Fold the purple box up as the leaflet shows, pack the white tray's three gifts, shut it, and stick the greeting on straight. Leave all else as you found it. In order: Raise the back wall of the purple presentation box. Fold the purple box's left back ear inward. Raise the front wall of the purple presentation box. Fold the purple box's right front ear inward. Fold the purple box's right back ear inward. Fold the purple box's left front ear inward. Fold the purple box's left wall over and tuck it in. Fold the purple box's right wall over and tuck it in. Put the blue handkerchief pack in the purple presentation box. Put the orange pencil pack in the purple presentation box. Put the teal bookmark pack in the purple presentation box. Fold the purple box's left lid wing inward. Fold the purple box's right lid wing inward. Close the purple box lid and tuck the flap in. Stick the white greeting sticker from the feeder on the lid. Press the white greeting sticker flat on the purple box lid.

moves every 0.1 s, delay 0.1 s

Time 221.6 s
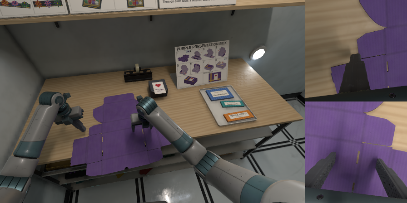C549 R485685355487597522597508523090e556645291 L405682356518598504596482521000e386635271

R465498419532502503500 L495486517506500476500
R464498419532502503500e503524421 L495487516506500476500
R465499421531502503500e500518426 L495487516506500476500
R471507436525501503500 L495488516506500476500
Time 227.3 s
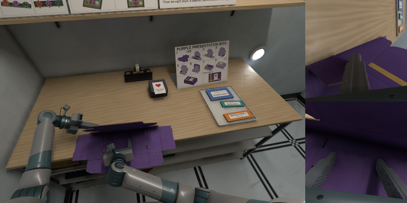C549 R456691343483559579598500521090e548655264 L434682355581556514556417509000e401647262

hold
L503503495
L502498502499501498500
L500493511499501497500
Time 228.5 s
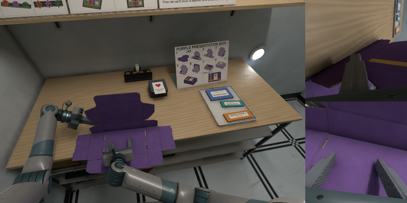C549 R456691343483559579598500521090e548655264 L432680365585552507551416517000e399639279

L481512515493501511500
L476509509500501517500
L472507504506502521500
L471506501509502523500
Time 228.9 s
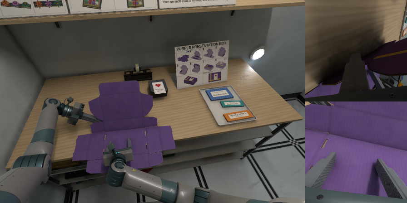C549 R456691343483559579598500521090e548655264 L427684370580560501557422525000e398632288

L471505500510502523500
L472504500510502521500
L480503501508502515500
hold
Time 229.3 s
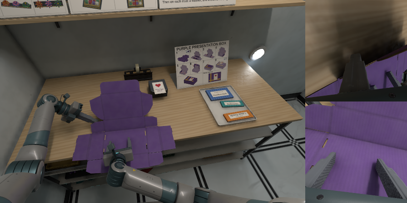C549 R456691343483559579598500521090e548655264 L417686370562578507577438515000e392634282

L496501500502501504500
L499500500
hold
hold
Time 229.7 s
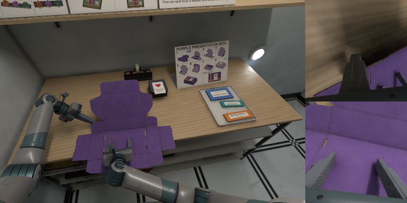C549 R456691343483559579598500521090e548655264 L415686371558581509580441513000e392634281

hold
hold
L501500500
L501501500
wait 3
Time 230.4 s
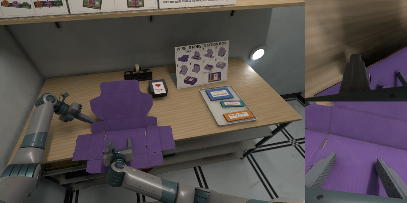C549 R456691343483559579598500521090e548655264 L415686371558581509580441513000e392634281

hold
R508516498 L501497489504502503500
R512515499 L503494478507504506500
L505490468510504508500
R510515498 L508488465510502509500
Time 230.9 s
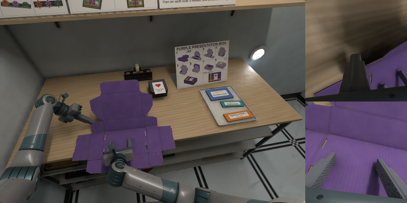C549 R457691343483559579598500521090e549655264 L416685367555583511582444508000e390636274

L514489466510501509500
L519491469508500509500e503517455
L525494472506499508500
L529497474503499508500
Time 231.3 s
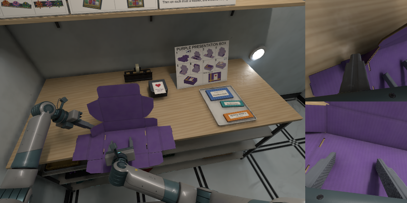C549 R458691343483559579598500521090e550656264 L418682358548586519587451503000e389641263

L533501478500499508500
L536504483497499508500
L537508489495499508500
L537510496494499509500
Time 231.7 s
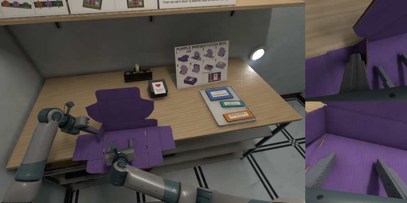C549 R458691343483559579598500521090e550656264 L427682351540589521591459503000e392645256

L536511505494499509500
L534512512495499509500
L529514519495499508500
L524516522496499507500
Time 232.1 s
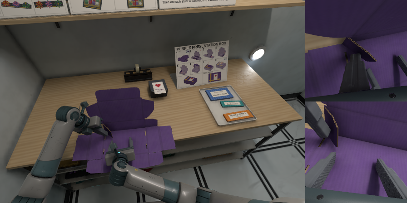C549 R458691343483559579598500521090e550656264 L439686352530594516595469507000e401647264

L516513519497499505500
L508507510
L499498498501500500500
L491490489502500497500
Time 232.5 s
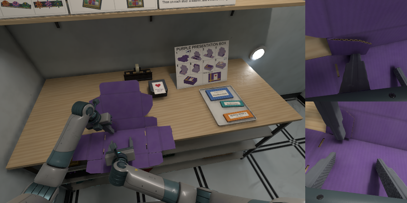C549 R457691343483559579598500521090e549656264 L444690356525596513596474508000e405646269

L485486483503501495500
L482485482503501494500
L479486485504501493500
L476488489504501493500
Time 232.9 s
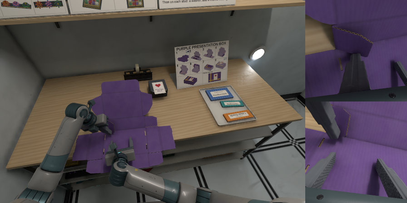C549 R458691343483559579598500521090e550656264 L440686352529594516595469507000e400646262

L473490494505501492500
L471491497505501493500e482496483
L471492502505501493500e484496488
R505513497 L472489506504501493500e485494494
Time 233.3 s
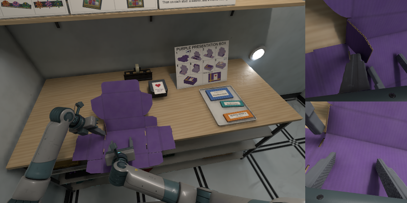C549 R458691343483559579598500521090e550656264 L431683350537591520592462504000e394645256

R506500493e505500502 L480472506503501495500e485492503
R508486486 L490452503e486489511
R512478475496500499500 L504442497e486488514
R515474464496501500500 L519445490500500499500e483486512
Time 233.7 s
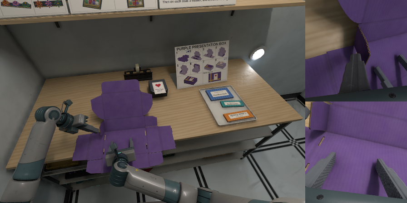C549 R459691341484561578598500521090e551656263 L426676351542588522590457502000e391643256

R521484451496503499500 L536468481499501499500e493494503
R526496443495504499500 L550495475499501498500
R528505440495504499500 L555520478
R529509439495504499500e520506457 L554535486499500498500
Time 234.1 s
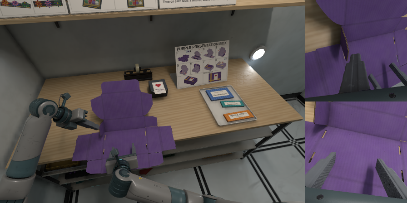C549 R465685326486565575598500519090e556658253 L436665346543588522590456502000e390643256

R530510439495505499500e520504457 L546544497
R530512440495505499500e521502458 L540550505
R526517445496504499500e520500461 L533553510
R523521454496504499500e518499466 L529553511
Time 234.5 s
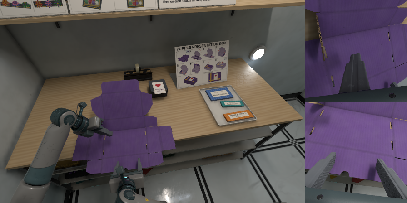C549 R472688310489569572599500515090e561659243 L448676345544587521589455503000e397647254

R515518468e512499477 L521547508
L512539504
R504505492 L505526501
hold
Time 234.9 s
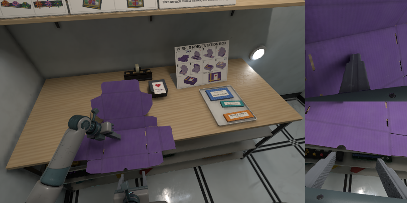C549 R478693298492571570599500512090e565659234 L456692348544587521589454502000e404650254

hold
hold
hold
hold
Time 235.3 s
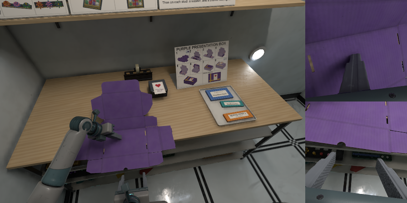C549 R478694298492571570599500511090e565659235 L456692349545587521589454502000e404650255

hold
R500500502
hold
R500501503
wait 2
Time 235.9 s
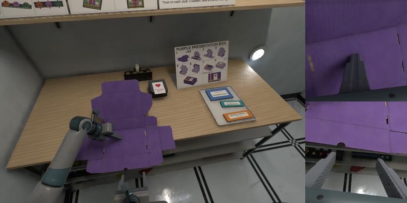C549 R478694299492571570599500511090e565659235 L456692349545587521589454502000e404650255

hold
hold
R501499500500500500460
R501499500500500500460
R501500500500500500460
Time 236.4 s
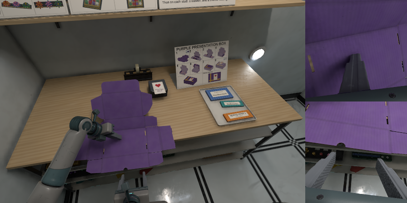C549 R478694299492571570599500511079e565659235 L456692349545587521589454502000e404650255

R500500500500500500460
R500500501500500500460
hold
hold
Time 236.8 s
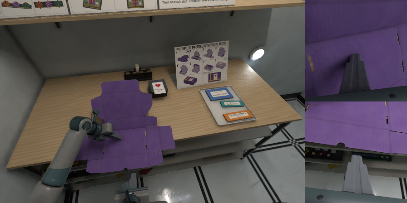C549 R478694299492571570599500511000e565659235 L456692349545587521589454502000e404650255

hold
R500506506
R498517517
R496527527
R495532534e497501523
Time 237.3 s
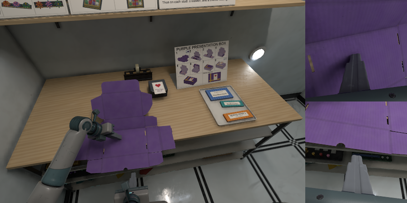C549 R478695300492571570599500511000e565659236 L456692349545587521589454502000e404650255

R496521529
R498499519
R499479508
R500465504
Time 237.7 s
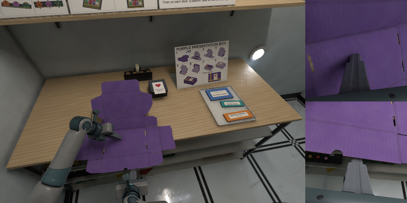C549 R476702309492571570599500511000e563659241 L456692348545587521589454502000e404650254

R500461506500499501500e497500507
R499460509e497500511
R498461515500497502500
R498463520498496504500
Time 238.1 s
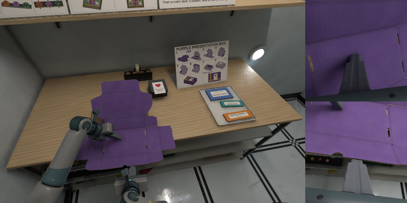C549 R476692311491571570599500512000e563659243 L456692349545587521589454502000e404650255

R497468526495494506500
R497474531492493507500
R496482536490492508500e508495538
R496490539489492509500e510494542
